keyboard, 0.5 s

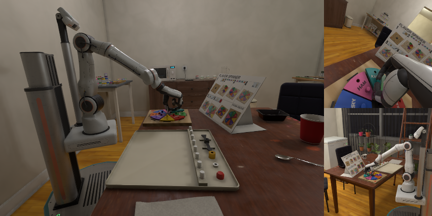R 74 299 1006, 10 99 9, 97 -11 22, 1, tips 24 48 155, 26 77 157, 9 64 89, -15 61 79, -31 60 72. Base. Camera 336, -1 26 96, 100 4 0

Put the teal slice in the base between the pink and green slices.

> a3 f7 s3 k2 j2 x1
